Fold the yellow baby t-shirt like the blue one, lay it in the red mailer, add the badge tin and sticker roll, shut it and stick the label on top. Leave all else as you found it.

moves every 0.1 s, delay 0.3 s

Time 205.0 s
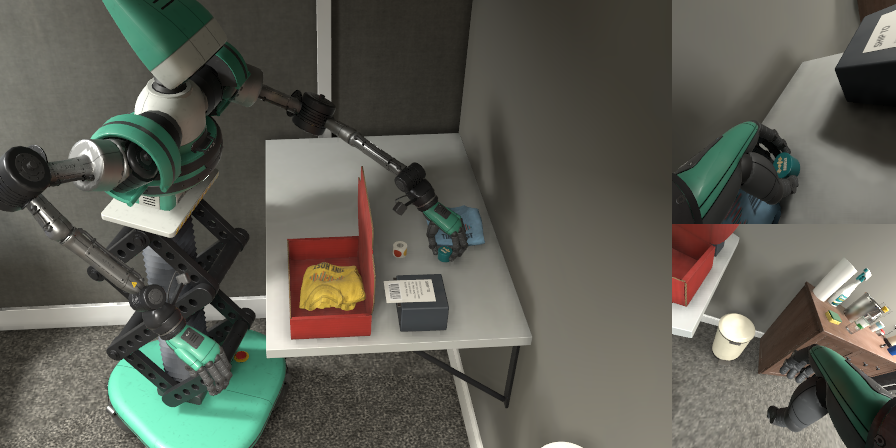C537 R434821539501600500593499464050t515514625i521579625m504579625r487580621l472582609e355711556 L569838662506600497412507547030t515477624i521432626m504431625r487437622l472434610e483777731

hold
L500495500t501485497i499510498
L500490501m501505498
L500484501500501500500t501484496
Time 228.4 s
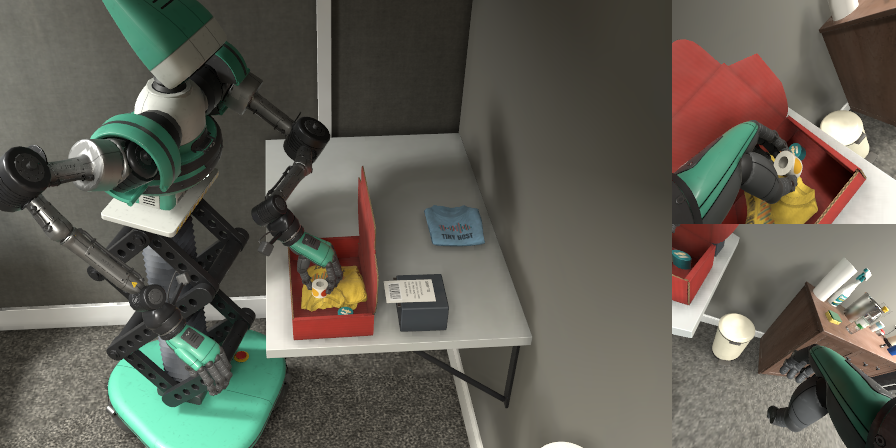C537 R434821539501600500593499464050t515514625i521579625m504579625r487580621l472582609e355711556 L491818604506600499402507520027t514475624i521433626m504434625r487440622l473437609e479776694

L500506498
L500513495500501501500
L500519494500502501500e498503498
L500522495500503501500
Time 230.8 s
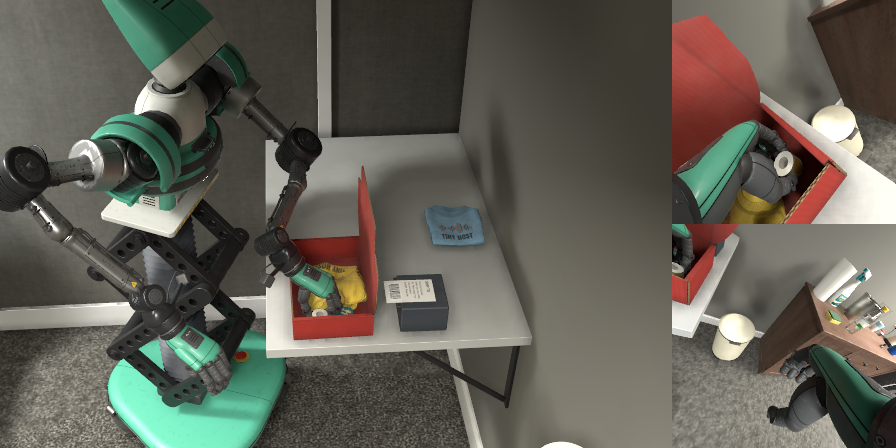C537 R434821539501600500593499464050t515514625i521579625m504579625r487580621l472582609e355711556 L491838601505600499403505523027t515476624i520433626m504435625r487441622l473439609e474782692

Lt501486497i500510498m500504499r500499500l500499500
Lt501492499i500504499m500499500r500494500l499494500
Lt500501500i500497499m500493500r500490500l499488500
Lt500505500i500493499m500491500r500486500l500490500
Lt500505500i500494500m500492500r500489500l500490500
Lm500496500
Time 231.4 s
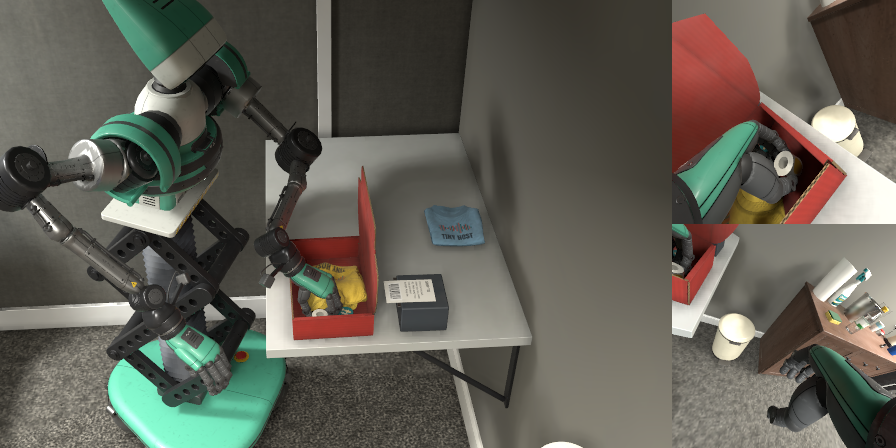C537 R434821539501600500593499464050t515514625i521579625m504579625r487580621l472582609e355711556 L491838601505600499403505522028t515476624i521432626m504434625r487438622l472435610e474782692

Lm500499500
hold
hold
hold
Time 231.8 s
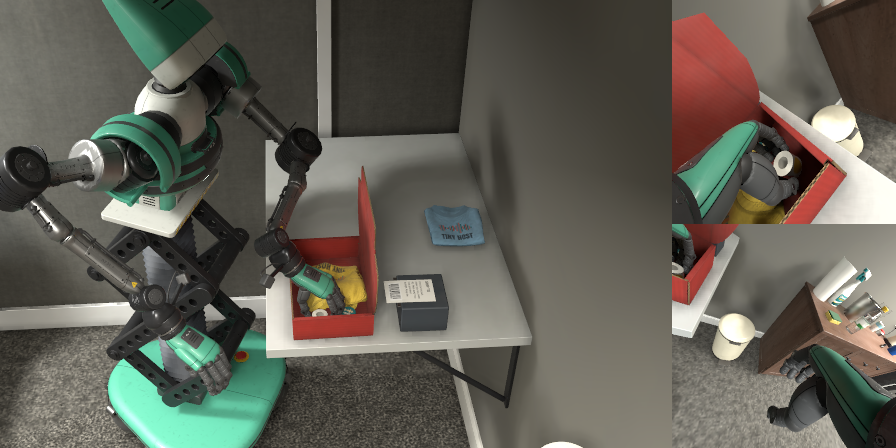C537 R434821539501600500593499464050t515514625i521579625m504579625r487580621l472582609e355711556 L491838601505600499403505522040t515480624i521426626m504425625r487426622l472424610e474782692

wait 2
L500493500
L501486501
L501478501e507491501
L500475502e508489501
L499473504500501500500
L498474507
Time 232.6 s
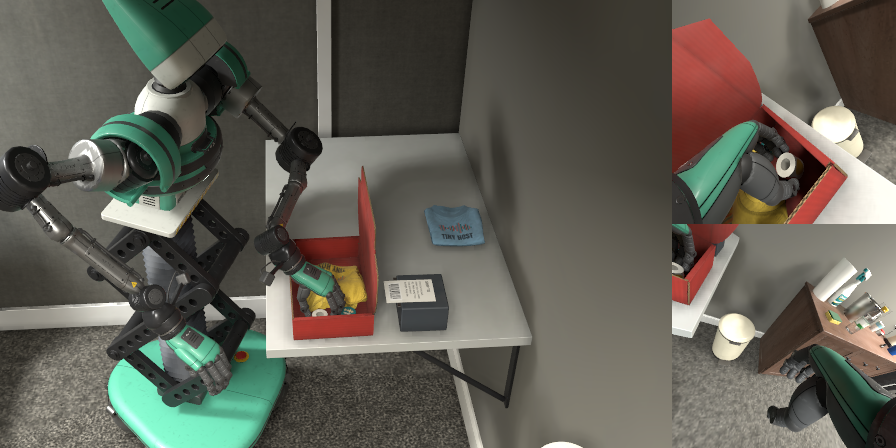C537 R434821539501600500593499464050t515514625i521579625m504579625r487580621l472582609e355711556 L491835601505600499403505522041t515481624i521425626m504425625r487425622l472423610e475781692

L496474512500502500500
L495475516
L495480517
L495486514500501501500
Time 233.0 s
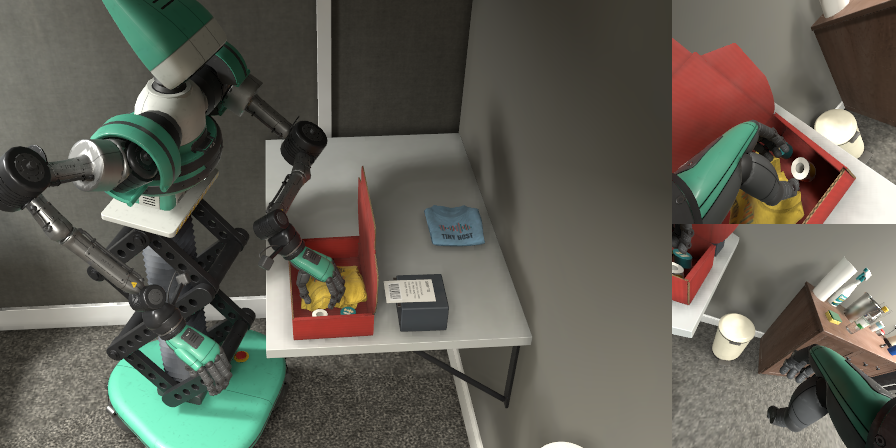C537 R434821539501600500593499464050t515514625i521579625m504579625r487580621l472582609e355711556 L490825603505600498403506523041t515481624i521425626m504425625r487425622l472423610e478778694

L497493508
hold
L500500500501500500500
hold
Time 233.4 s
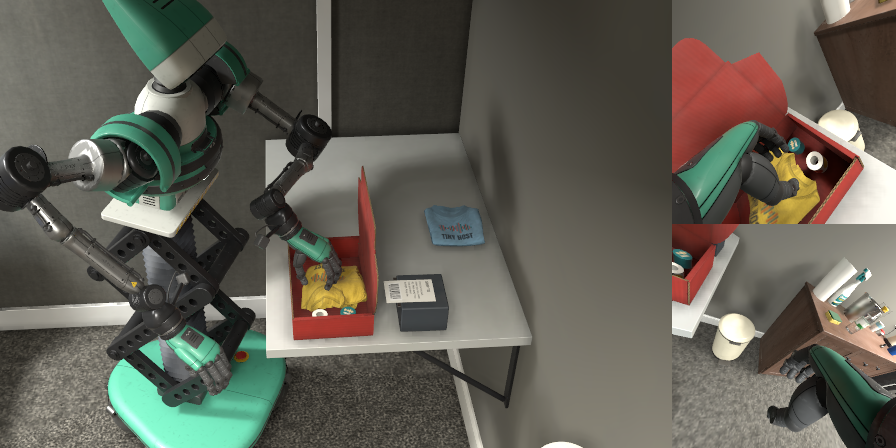C537 R434821539501600500593499464050t515514625i521579625m504579625r487580621l472582609e355711556 L488816609505600498403505525041t515481624i521425626m504425625r487425622l472423610e481777700

hold
B499497503
B497491508
B494484515
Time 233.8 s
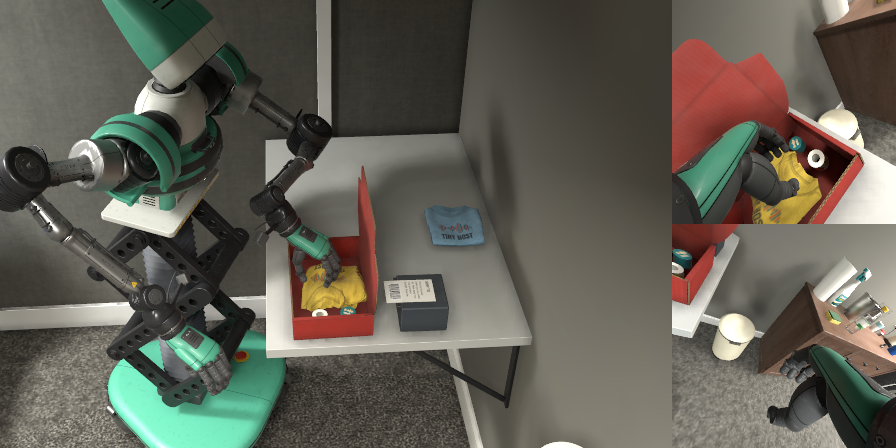C537 R434821539501600500593499464050t515514625i521579625m504579625r487580621l472582609e355711556 L488816609505600498403505526041t515481624i521425626m504425625r487425622l472423610e481776700

B492477520
B491471525
B490465530
B488461534
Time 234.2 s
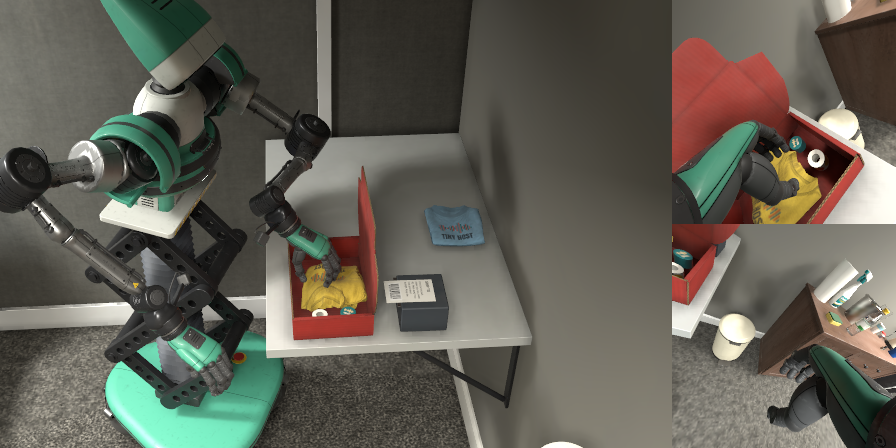C537 R435821537501600499594499466050t515514625i521579625m504579625r487580621l472582609e355711552 L488816609505600498403505523041t515481624i521425626m504425625r487425622l472423610e478776699

B487458538
B486456540
B486454541
B485453541
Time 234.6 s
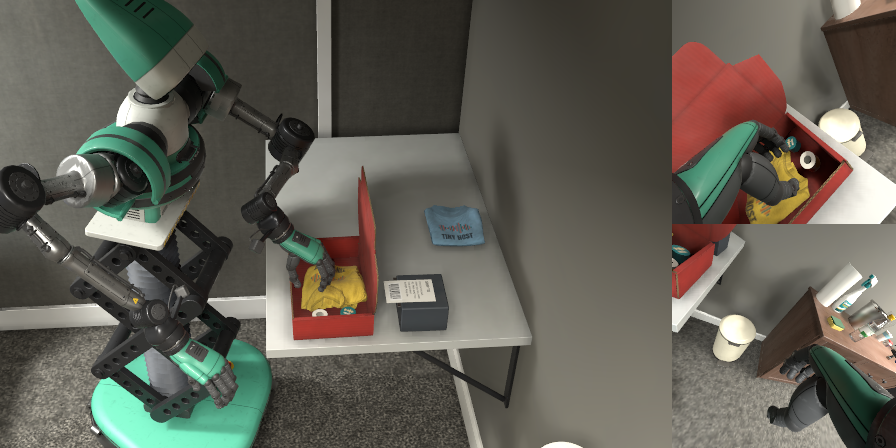C537 R438821527501600500597499475050t515514625i521579625m504579625r487580621l472582609e358711533 L484816604505600499401505514041t515481624i521425626m504425625r487425622l472423610e465776692

B486454540
B487456539
B488459536
B488463533
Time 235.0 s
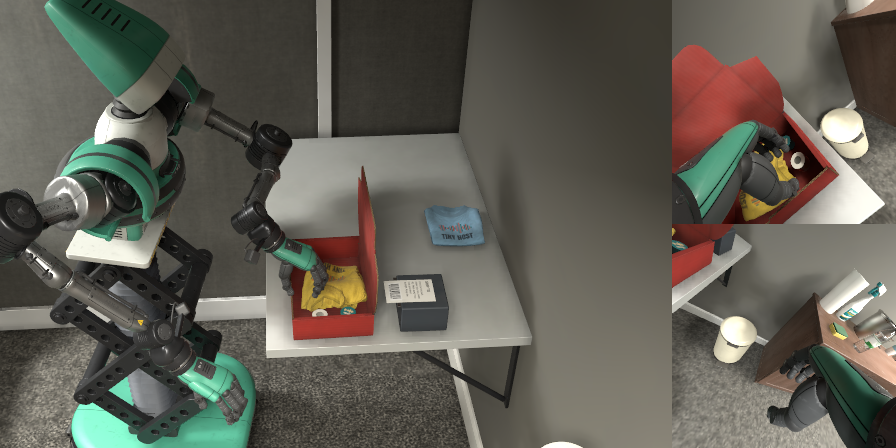C537 R443821518501600500599499485050t515514625i521579625m504579625r487580621l472582609e362711518 L481816599505600499400505504041t515481624i521425626m504425625r487425622l472423610e454776685

B489468529
B491474524
B493480518
B496486512
